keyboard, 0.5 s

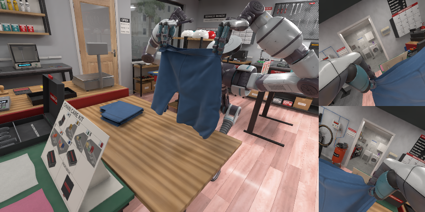R 29 37 984, -15 92 -37, -61 -38 -70, 0, tips 20 44 153, 31 63 155, 6 64 154. L 267 42 774, -33 93 -17, 64 36 68, 0, tips 22 -45 154, 32 -63 155, 5 -58 154. Base. Camera 572, 2 39 92, 100 -5 0

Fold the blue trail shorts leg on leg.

R> d6 r41 w15 k2 e2 j1 L> a3 r42 w4 k2 e2 j3
